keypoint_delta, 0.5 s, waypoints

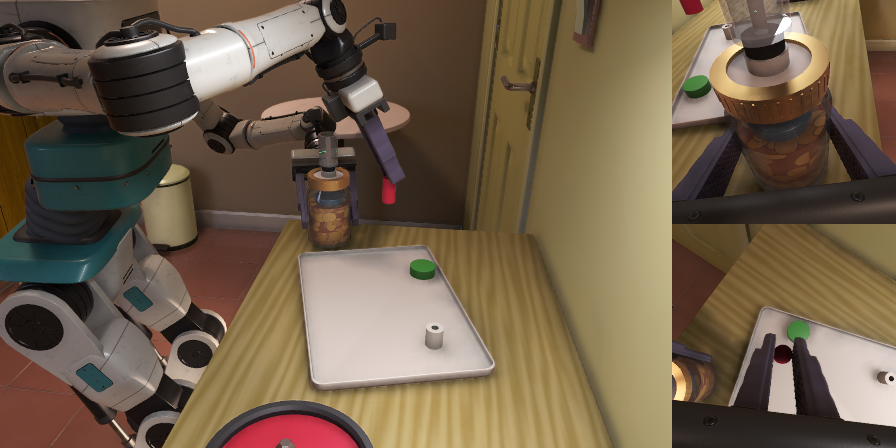R 86 297 803, 43 89 13, 28 0 -96, 19. L -15 432 911, 10 47 -88, -99 0 -11, 83. Camera 481, 0 44 90, 100 1 0

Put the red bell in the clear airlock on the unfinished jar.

R423408594490501508497501521 L500500500504500501495500499
